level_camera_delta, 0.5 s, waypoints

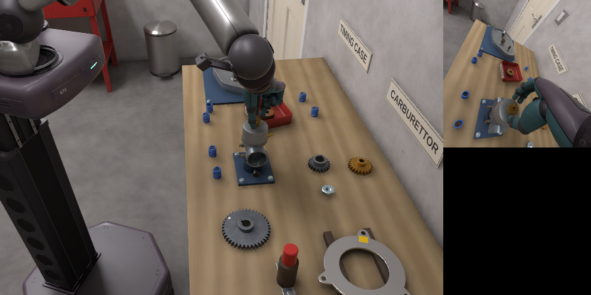R 71 528 725, 1 100 -1, 34 1 94, 34, tips 14 22 124, 24 71 125, 6 71 125, -10 39 64, -22 40 58. Base. Camera 687, -1 65 76, 100 2 0

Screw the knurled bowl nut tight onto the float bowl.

R499501499500348501501t500500500i500501500m500500500r500500501l500500501 B500500500
